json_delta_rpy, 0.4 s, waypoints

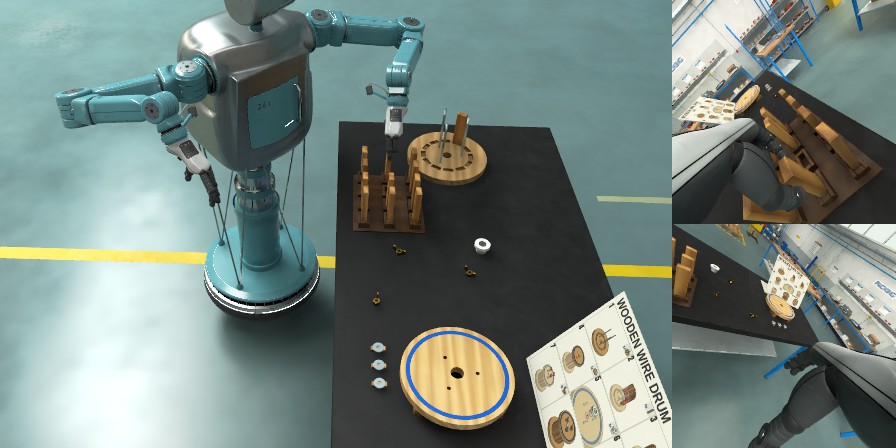R 358 -419 1103, 0 0 -100, 100 0 0, 96, tips 15 -12 123, 21 106 124, 4 106 125. L 466 174 979, 0 0 -100, -71 70 0, 29, tips 15 -17 124, 15 -77 125, 6 -44 74. Base. Camera 1451 -1032 2157, -51 51 -69, 69 72 2

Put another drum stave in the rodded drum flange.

{"right": {"position": {"x": -0.2, "y": 0.1, "z": -0.1}}, "left": {"position": {"x": 0.1, "y": 0.3, "z": 0.4}, "grip": 0.21, "thumb": {"thumb_x": 0.1, "thumb_y": -5.9, "thumb_z": 0.0}, "index": {"index_x": 0.0, "index_y": 6.1, "index_z": 0.0}, "middle": {"middle_x": 0.0, "middle_y": 0.0, "middle_z": -0.4}}, "base": {"forward": 0.2, "left": -0.1, "turn_left": 0.0}}
